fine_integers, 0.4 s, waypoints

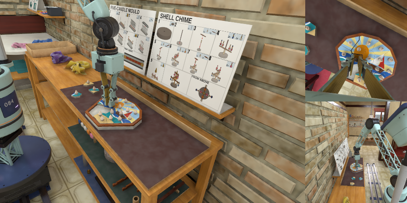R 730 -72 63, 0 0 -100, 89 -46 0, 15. Base. Camera 975 -872 522, -4 88 -48, 99 8 7
73032,-7232,6278,-26811,-16302,11,1533,0,0,0

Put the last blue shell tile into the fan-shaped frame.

73080,-6906,5905,-26816,-16310,-1,0,-8,2,2
